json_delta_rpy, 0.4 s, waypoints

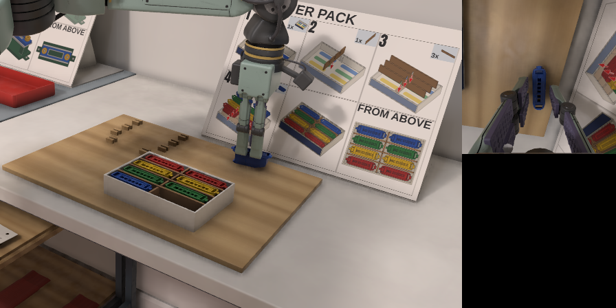R 807 -201 875, 0 0 -100, 99 12 0, 31. Camera 44 -477 1236, 83 34 -43, 42 -90 10

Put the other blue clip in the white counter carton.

{"arm": {"position": {"x": 0.1, "y": 0.1, "z": -5.1}, "rotation": {"roll": -0.1, "pitch": 0.3, "yaw": -0.2}}}
